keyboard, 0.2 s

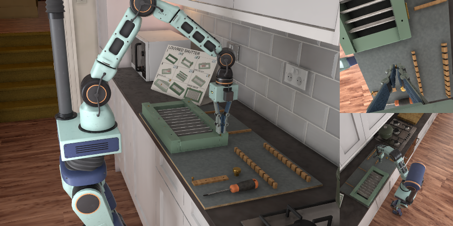R 205 580 1323, -1 100 0, 95 1 32, 7. Base. Camera 712, 0 36 93, 100 -1 0

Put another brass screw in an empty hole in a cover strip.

> d2 w33 q15 x7
